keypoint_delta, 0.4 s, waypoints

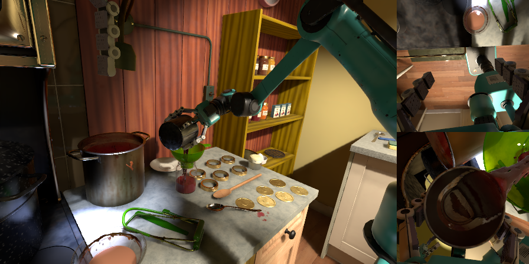R -59 216 664, -72 39 -57, 63 71 -31, 94. L -155 18 227, 0 100 0, 63 0 78, 116. Camera 457, 2 30 95, 100 -6 0

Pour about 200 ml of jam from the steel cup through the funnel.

R503505503508501495486480499 L500500500500500500500500500
